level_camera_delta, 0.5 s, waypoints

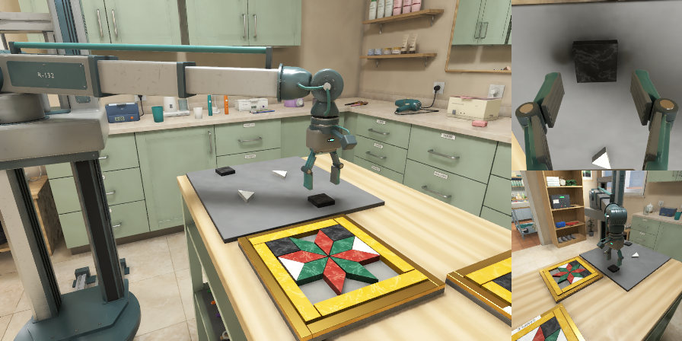R 155 278 692, 0 100 0, -92 0 -38, 64. Base. Camera 346, -1 33 94, 100 3 0

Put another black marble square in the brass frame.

R501535501501500501500 B500500500
